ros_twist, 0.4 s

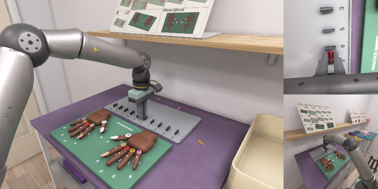R 605 25 26, 0 0 -100, -100 -1 0, 11. Base. Camera 125 -398 414, 68 60 -42, 65 -76 -2

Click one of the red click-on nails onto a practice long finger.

twist: {linear: {x: -0.103, y: -0.039, z: 0.089}, angular: {x: 0.00, y: 0.00, z: 0.60}}
gripper: {position: 0.008}
cmd_vel: {linear: {x: 0.000, y: 0.000}, angular: {z: 0.000}}
